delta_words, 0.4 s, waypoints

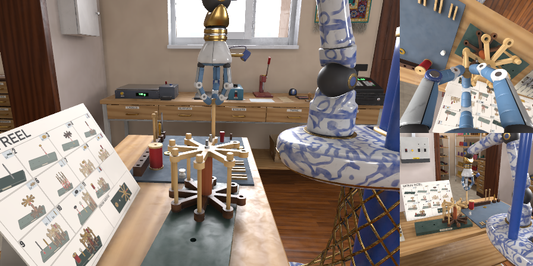R 38 122 742, -1 100 -1, -19 -1 -98, 10, tips 0 -11 146, 12 7 146, -12 7 146. Base. Camera 405, 0 28 96, 100 0 0

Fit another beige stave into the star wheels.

R left 1 down 66 away 2 tipaway 0 close 10t500508496i488494493m512494493 B500500500
